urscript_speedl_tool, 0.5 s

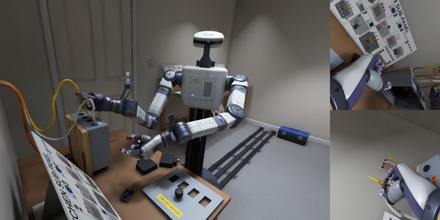R -333 163 624, -49 -34 -80, -86 1 52, 0, tips 19 38 106, 19 55 109, 6 45 62, -10 43 56, -22 41 51. L -135 335 566, -96 4 28, 24 -39 89, 26, tips 15 -19 125, 15 -75 125, 6 -43 74, -10 -40 66, -22 -39 59. Base. Camera 497, 1 32 95, 100 -4 0

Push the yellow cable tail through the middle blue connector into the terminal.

speedl(in_tool([0.012, 0.003, 0.006, -0.01, 0.00, 0.00]), a=5) # right
rq_move(255) # right
set_thumb([0.000, 0.000, 0.000]) # right
set_index([0.000, 0.000, 0.000]) # right
set_middle([0.000, 0.000, 0.000]) # right
set_ring([0.000, 0.000, 0.000]) # right
set_little([0.000, 0.000, 0.000]) # right
speedl(in_tool([0.000, 0.000, 0.000, 0.00, 0.00, 0.00]), a=5) # left
rq_move(186) # left
set_thumb([0.000, 0.000, 0.000]) # left
set_index([0.000, 0.000, 0.000]) # left
set_middle([0.000, 0.000, 0.000]) # left
set_ring([0.000, 0.000, 0.000]) # left
set_little([0.000, 0.000, 0.000]) # left
set_base([0.000, 0.000, 0.000])
